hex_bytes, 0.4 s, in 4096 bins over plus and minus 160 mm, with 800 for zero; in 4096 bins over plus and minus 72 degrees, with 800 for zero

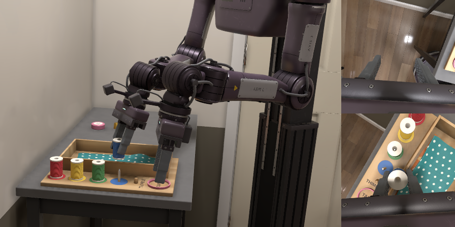R -118 427 1222, -29 94 -18, -54 -1 84, 33. L -3 385 959, -18 98 -9, -7 8 99, 70. Base. Camera 522, 1 26 97, 100 -6 0

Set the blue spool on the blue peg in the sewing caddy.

8B165A83981A8057B7C597FE7F98037FD8017FF5C6800800800
